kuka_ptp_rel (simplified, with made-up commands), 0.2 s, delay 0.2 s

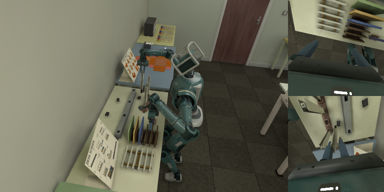R joints 110 60 -95 97 -78 101 -52, 456 -320 339, -1 0 -100, 100 0 -1, 21. L joints 108 98 -79 125 106 -115 30, 269 420 352, 0 0 -100, 0 -100 0, 110. Torso joints 375. Base. Camera 200 1485 1342, 10 -81 -58, -99 -16 5

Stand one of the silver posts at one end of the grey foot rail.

R: PTP_REL {A1 -0.68, A2 -4.34, A3 -2.10, A4 -11.78, A5 -0.73, A6 -1.34, A7 -7.86}
R: GRIP(0.7)
L: PTP_REL {A1 0.03, A2 -0.05, A3 0.04, A4 0.01, A5 0.04, A6 -0.05, A7 0.08}
